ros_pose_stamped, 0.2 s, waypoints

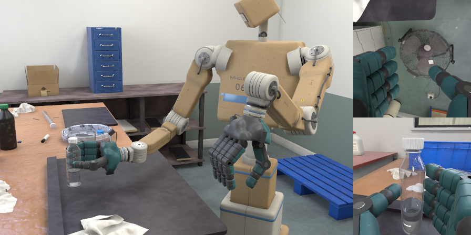R 594 -565 140, 83 -56 3, -56 -83 1, 40, tips 0 -33 178, 43 32 183, 14 32 183, -14 32 183, -43 32 183. L 683 101 241, 20 -14 -97, -67 70 -24, 60, tips 0 47 180, 43 -40 183, 14 -40 183, -14 -40 183, -43 -40 183. Camera 1628 357 660, -87 -42 -25, -43 90 1
right_pose: {position: {x: 0.5944, y: -0.5651, z: 0.1397}, orientation: {x: 0.667, y: -0.203, z: 0.684, w: 0.214}}
right_gripper: {position: 0.0398}
right_thumb: {thumb_x: 0.0000, thumb_y: -0.0335, thumb_z: 0.1782}
right_index: {index_x: 0.0427, index_y: 0.0321, index_z: 0.1831}
right_middle: {middle_x: 0.0142, middle_y: 0.0321, middle_z: 0.1831}
right_ring: {ring_x: -0.0142, ring_y: 0.0321, ring_z: 0.1831}
right_little: {little_x: -0.0427, little_y: 0.0321, little_z: 0.1831}
left_pose: {position: {x: 0.6832, y: 0.1008, z: 0.2407}, orientation: {x: -0.372, y: 0.920, z: -0.104, w: 0.065}}
left_gripper: {position: 0.0604}
left_thumb: {thumb_x: 0.0000, thumb_y: 0.0466, thumb_z: 0.1804}
left_index: {index_x: 0.0427, index_y: -0.0397, index_z: 0.1832}
left_middle: {middle_x: 0.0142, middle_y: -0.0397, middle_z: 0.1832}
left_ring: {ring_x: -0.0142, ring_y: -0.0397, ring_z: 0.1832}
left_little: {little_x: -0.0427, little_y: -0.0397, little_z: 0.1832}

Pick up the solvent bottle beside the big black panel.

right_pose: {position: {x: 0.6103, y: -0.5445, z: 0.1866}, orientation: {x: 0.630, y: -0.179, z: 0.722, w: 0.224}}
right_gripper: {position: 0.0254}
right_thumb: {thumb_x: 0.0000, thumb_y: -0.0110, thumb_z: 0.1709}
right_index: {index_x: 0.0427, index_y: 0.0193, index_z: 0.1795}
right_middle: {middle_x: 0.0142, middle_y: 0.0193, middle_z: 0.1795}
right_ring: {ring_x: -0.0142, ring_y: 0.0193, ring_z: 0.1795}
right_little: {little_x: -0.0427, little_y: 0.0193, little_z: 0.1795}
left_pose: {position: {x: 0.6846, y: 0.0834, z: 0.2483}, orientation: {x: -0.231, y: 0.963, z: -0.109, w: 0.088}}
left_gripper: {position: 0.0492}
left_thumb: {thumb_x: 0.0000, thumb_y: 0.0403, thumb_z: 0.1797}
left_index: {index_x: 0.0427, index_y: -0.0376, index_z: 0.1831}
left_middle: {middle_x: 0.0142, middle_y: -0.0376, middle_z: 0.1831}
left_ring: {ring_x: -0.0142, ring_y: -0.0376, ring_z: 0.1831}
left_little: {little_x: -0.0427, little_y: -0.0376, little_z: 0.1831}
